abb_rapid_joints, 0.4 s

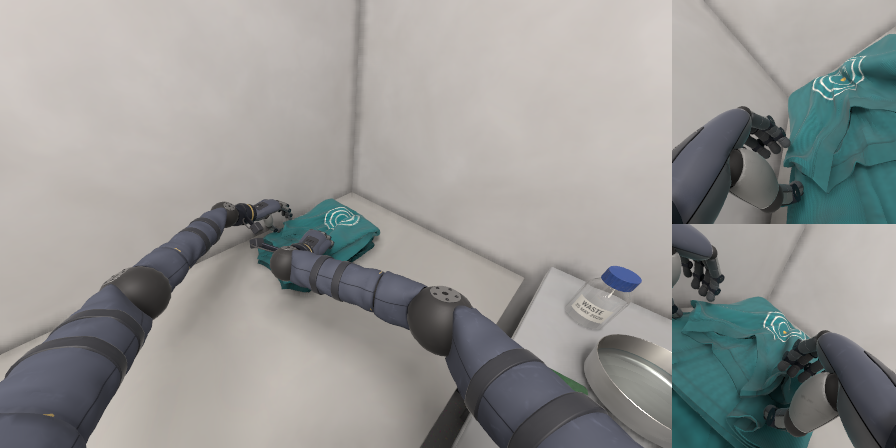R joints 72 -17 -93 50 12 -76 103, 674 158 900, 44 4 -90, 86 -30 41, 44, tips 15 17 124, 21 76 125, 4 76 126, -13 77 122, -28 79 110. L joints 67 29 -59 32 117 -35 -64, 804 293 902, 40 -22 -89, -76 45 -46, 43, tips 15 -18 124, 21 -75 125, 4 -76 125, -12 -76 122, -28 -78 110. Torso joints 678. Base. Head 8 36. Camera 137 13 1406, 80 11 -59, 14 -99 0
T_ROB_R: MoveAbsJ [72.1,-16.8,-92.6,50.3,11.8,-75.7,103.2], vmax, fine, tool0;
T_ROB_R: g_MoveTo 44.0;
T_ROB_R: Set_thumb [15.3,17.3,124.4];
T_ROB_R: Set_index [21.0,76.2,125.3];
T_ROB_R: Set_middle [4.2,76.4,125.6];
T_ROB_R: Set_ring [-12.9,76.7,122.0];
T_ROB_R: Set_little [-27.8,78.6,109.6];
T_ROB_L: MoveAbsJ [67.1,29.4,-58.6,32.2,117.1,-34.9,-63.9], vmax, fine, tool0;
T_ROB_L: g_MoveTo 42.7;
T_ROB_L: Set_thumb [14.6,-17.8,124.3];
T_ROB_L: Set_index [20.9,-75.4,125.0];
T_ROB_L: Set_middle [3.8,-75.7,125.1];
T_ROB_L: Set_ring [-12.3,-76.2,121.8];
T_ROB_L: Set_little [-27.7,-77.9,109.6];
Set_torso [678.3];
Set_base [0.0,0.0,0.0];
Set_head [8.0,36.0];

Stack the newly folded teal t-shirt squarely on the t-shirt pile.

T_ROB_R: MoveAbsJ [71.8,-15.6,-92.8,49.2,10.0,-72.9,104.4], vmax, fine, tool0;
T_ROB_R: g_MoveTo 43.8;
T_ROB_R: Set_thumb [15.5,17.6,124.4];
T_ROB_R: Set_index [21.0,76.4,125.2];
T_ROB_R: Set_ring [-12.9,76.8,122.1];
T_ROB_R: Set_little [-27.7,79.2,109.6];
T_ROB_L: MoveAbsJ [69.1,22.5,-55.0,21.4,118.4,-34.9,-71.5], vmax, fine, tool0;
T_ROB_L: g_MoveTo 41.8;
T_ROB_L: Set_thumb [14.6,-18.8,124.3];
T_ROB_L: Set_index [20.8,-75.5,125.0];
T_ROB_L: Set_middle [3.8,-75.4,125.1];
T_ROB_L: Set_ring [-12.3,-75.8,121.8];
T_ROB_L: Set_little [-27.7,-78.0,109.6];
Set_head [7.9,36.0];
